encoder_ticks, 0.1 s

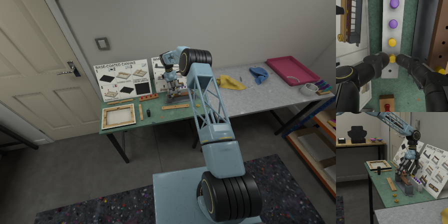R joints 1 71 13 55 -25 62 -169, 927 24 81, -7 -18 -98, -99 -9 8, 9, tips 0 -16 176, 30 106 171, 0 16 179, -30 106 170. Torso joints 607. Camera 14 193 954, 60 -8 -80, -14 -99 0
2060,2852,2198,2670,1759,2757,130,9,0,-16,176,30,106,171,0,16,179,-30,106,170,607

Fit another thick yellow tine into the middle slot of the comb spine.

2062,2836,2201,2674,1761,2770,128,0,0,-11,174,30,101,174,0,8,176,-30,101,174,607
